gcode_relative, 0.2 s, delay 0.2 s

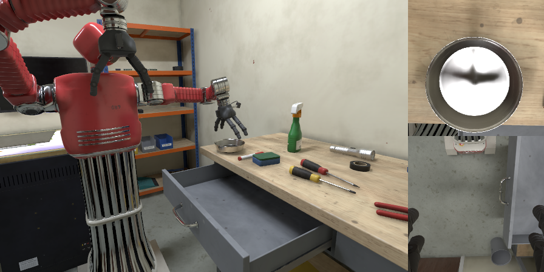R 469 46 1174, 0 0 -100, 0 100 0, 126, tips 18 -74 147, 18 74 147, -18 74 147, -18 -74 147. L 272 541 943, 0 23 -97, 100 0 0, 126, tips 18 101 127, 18 -100 130, -18 -100 130, -18 100 130. Camera 1121 -41 1179, -86 45 -23, 47 88 -3

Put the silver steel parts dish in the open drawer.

T2 G91 G1 X-0.8 Y0.0 Z-19.9
T2 M100 (thumb) 0.0 -6.7 6.6
T2 M100 (index) 0.0 6.8 4.7
T2 M100 (middle) 0.0 6.8 4.7
T2 M100 (ring) 0.0 -6.8 4.7
